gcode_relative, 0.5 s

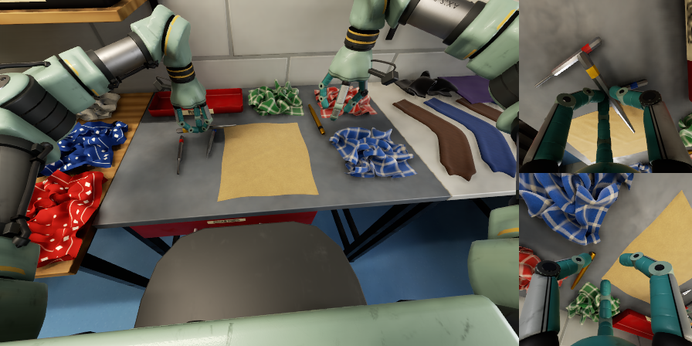R 542 -250 910, 0 0 -100, -8 100 0, 48, tips 0 -32 147, 27 16 146, -28 16 146. L 584 138 839, 0 0 -100, 100 6 0, 7, tips 0 15 145, 6 -8 142, -6 -8 142. Base. Head -5 51. Camera 101 -7 1211, 62 -5 -78, -8 -100 0

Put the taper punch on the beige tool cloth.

T1 G91 G1 X43.8 Y-1.7 Z-18.8 A0.1 B-0.3 C-2.3 S42.0
T1 M100 (thumb) 0.0 2.1 -0.1
T1 M100 (index) -1.3 -1.2 -0.1
T1 M100 (middle) 1.3 -1.2 -0.1
T2 G91 G1 X-40.5 Y-50.4 Z0.6 A0.1 B-0.1 C-1.5 S0.0
